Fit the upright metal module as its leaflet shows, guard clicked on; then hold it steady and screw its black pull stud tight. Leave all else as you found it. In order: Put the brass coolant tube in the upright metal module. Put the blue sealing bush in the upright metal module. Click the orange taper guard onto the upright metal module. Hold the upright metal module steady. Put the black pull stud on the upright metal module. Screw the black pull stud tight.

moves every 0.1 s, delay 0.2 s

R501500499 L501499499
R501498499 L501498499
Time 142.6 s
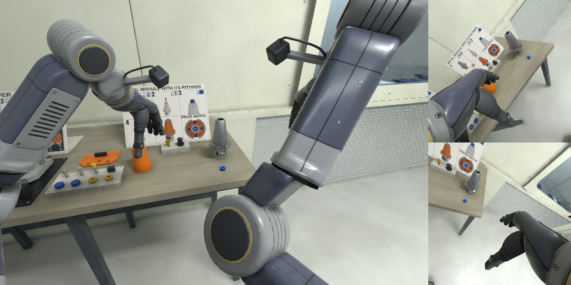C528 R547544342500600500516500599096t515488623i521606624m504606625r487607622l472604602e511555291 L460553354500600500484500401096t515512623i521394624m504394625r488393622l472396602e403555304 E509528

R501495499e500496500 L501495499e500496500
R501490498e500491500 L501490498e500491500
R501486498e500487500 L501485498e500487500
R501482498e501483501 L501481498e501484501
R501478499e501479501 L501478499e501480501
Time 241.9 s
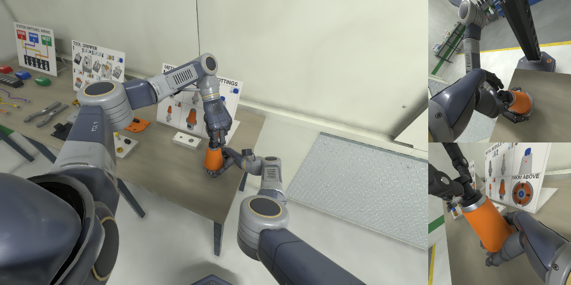C548 R499657362416554489488501599090t515493624i522602624m505593626r488591622l472593608e522593279 L499618362500600500459500591036t517479624i523428625m506426625r490460562l479461556e439563334 E523548

Rt500492496i500511496m502515497r500512500l500512494e502499501 L479468494500482500500r500499501l500500501e468487488
Rt501486493i500512495m502518495r500518496l500514491 L473474493500483500500r500499501e465490485
R501498498t496490496i500508496m502519493r500517495l500514491 L471481493500484500500e466493483
R509496500t499496498m499508496 L474487494500487500500e472495484
R520492502t502501501m499501499l499506496 L480491495500490500500
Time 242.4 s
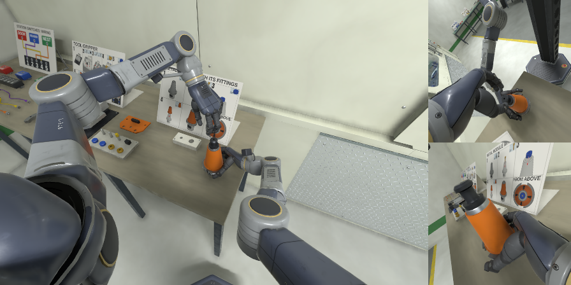C548 R498656362416553489487500599096t516483620i522611621m505608624r487604621l472603603e522593279 L491602361500600500432500574036t515479624i523428625m506427625r490460565l479461559e423555329 E523548

R532488503t503502501i499500500m499497501 L489496496500494500500
R540485503t501501501
R544484504t501500500
R542484504t498500500
R534485503
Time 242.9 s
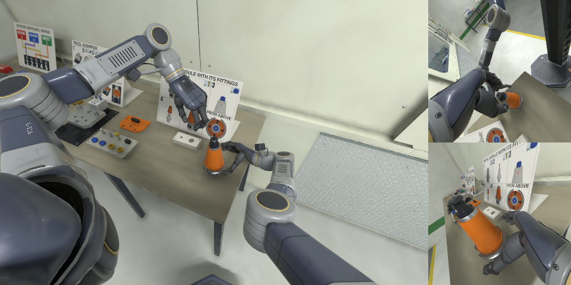C548 R511650364416553490488500599096t517480619i521614619m504615620r487614617l472612597e527591283 L482598359500600500421500562036t515479624i523428625m506427625r490460566l479461560e413553322 E523548

R525489501
R515493500
hold
hold
hold
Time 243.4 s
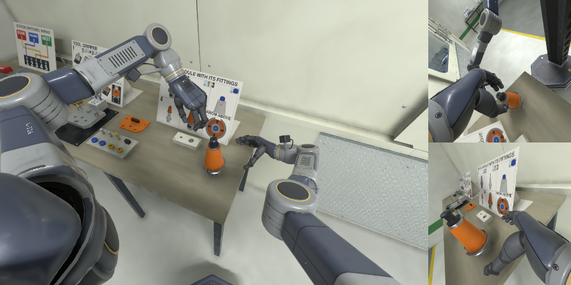C548 R527644366416553489488500599096t515480619i521614619m504615621r487614617l472612597e536589286 L482598359500600500422500562036t515479624i523428625m506427625r490460566l479461560e412553322 E523548

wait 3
R500500498 L501499498
hold
hold
R500499498 L500499498
hold
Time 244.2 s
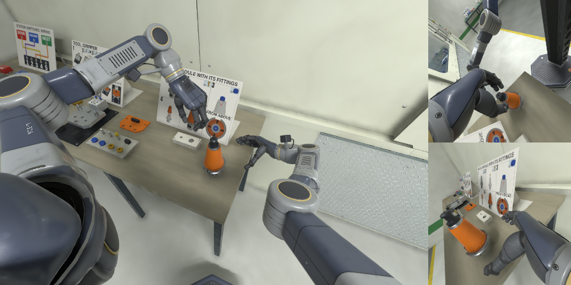C548 R527644366416553489488500599096t515480619i521614619m504615621r487614617l472612597e536589286 L482598359500600500422500562036t515479624i523428625m506427625r490460566l479461560e413553322 E523548

hold
L501499498
hold
hold
hold
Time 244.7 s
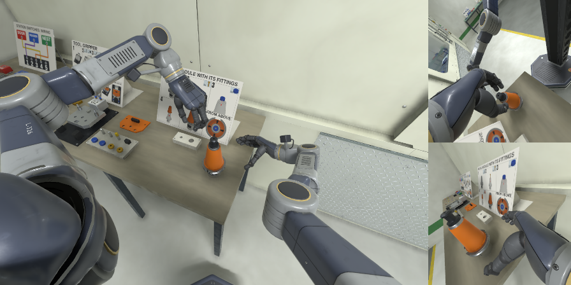C548 R527644366416553489488500599096t515480619i521614619m504615621r487614617l472612597e536589286 L482598359500600500422500562036t515479624i523428625m506427625r490460566l479461560e412553322 E523548

hold
hold
hold
hold
hold
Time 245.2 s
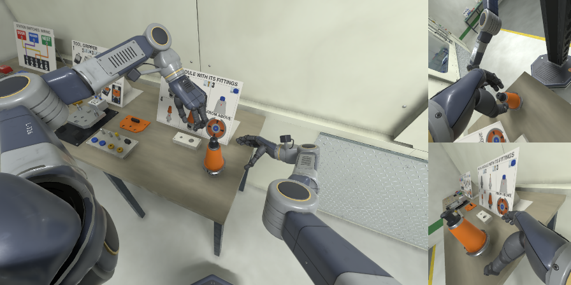C548 R527644366416553489488500599096t515480619i521614619m504615621r487614617l472612597e536589286 L482598359500600500422500562036t515479624i523428625m506427625r490460566l479461560e412553322 E523548

done
